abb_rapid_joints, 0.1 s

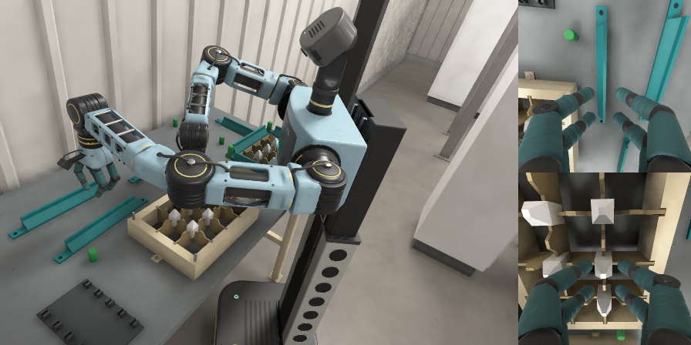R joints 104 11 -108 106 102 -74 125, 357 21 87, -4 -4 -100, 82 -57 -1, 30, tips 19 -22 131, 19 24 131, -19 22 131, -19 -22 131. L joints 88 10 -78 50 -99 97 9, 600 86 150, 0 0 -100, 86 -50 0, 25, tips 19 20 131, 19 -20 131, -19 -20 131, -19 19 131. Torso joints 704. Base. Camera 302 798 760, -13 -81 -57, -98 4 17
T_ROB_R: MoveAbsJ [104.0,10.9,-108.2,105.7,101.6,-73.8,125.3], vmax, fine, tool0;
T_ROB_R: g_MoveTo 29.6;
T_ROB_R: Set_thumb [18.7,-22.3,131.0];
T_ROB_R: Set_index [18.6,23.6,130.8];
T_ROB_R: Set_middle [-18.6,21.9,130.7];
T_ROB_R: Set_ring [-18.6,-22.0,130.9];
T_ROB_L: MoveAbsJ [87.9,9.9,-78.2,50.0,-99.2,97.2,9.2], vmax, fine, tool0;
T_ROB_L: g_MoveTo 24.6;
T_ROB_L: Set_thumb [18.6,20.5,130.9];
T_ROB_L: Set_index [18.6,-20.4,131.0];
T_ROB_L: Set_middle [-18.6,-19.9,131.1];
T_ROB_L: Set_ring [-18.6,19.5,131.3];
Set_torso [704.0];
Set_base [0.0,0.0,0.0];

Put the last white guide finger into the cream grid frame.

T_ROB_R: MoveAbsJ [106.4,14.7,-106.1,108.3,103.8,-76.3,124.1], vmax, fine, tool0;
T_ROB_R: g_MoveTo 31.9;
T_ROB_R: Set_thumb [18.7,-24.7,131.0];
T_ROB_R: Set_index [18.6,25.5,131.3];
T_ROB_R: Set_middle [-18.6,24.5,130.6];
T_ROB_R: Set_ring [-18.6,-24.7,130.8];
T_ROB_L: Set_index [18.6,-20.9,131.4];
T_ROB_L: Set_middle [-18.6,-20.2,131.2];
T_ROB_L: Set_ring [-18.6,19.3,131.5];
Set_base [0.0,-0.2,0.0];
